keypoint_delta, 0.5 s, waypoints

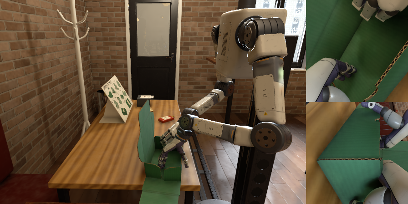R 67 580 960, -69 72 6, -20 -10 -97, 4, tips 13 38 123, 21 56 124, 4 58 124, -12 59 122, -28 61 109. L 100 583 785, 14 94 -32, 90 -25 -36, 96, tips 16 10 123, 21 -106 124, 4 -106 125, -13 -107 122, -28 -105 102. Base. Camera 1413, 0 33 95, 100 0 0

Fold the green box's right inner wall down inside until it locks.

R498528501497498495500499504t506528487i499489496m500495498r500496499l500498500 L495521498506488495530501486t498498501i505515504m500500500r500499500l500500500 B500500500
